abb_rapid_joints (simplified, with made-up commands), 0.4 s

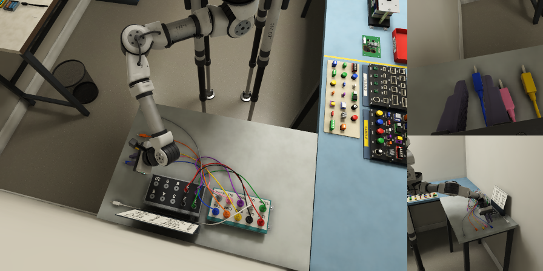R joints 65 102 -121 97 -121 89 134, 695 -381 48, -7 -76 -64, -99 11 -2, 19. Torso joints 659. Base. Camera 967 -36 952, -39 -7 -92, -6 100 -5
MoveAbsJ [65.3,102.1,-121.1,96.6,-121.3,89.5,134.1], v10, fine, tool0;
g_MoveTo 18.8;
Set_torso [658.6];
Set_base [0.0,0.0,0.0];

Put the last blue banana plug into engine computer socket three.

MoveAbsJ [64.5,101.4,-123.4,96.2,-123.7,89.8,134.6], v30, fine, tool0;
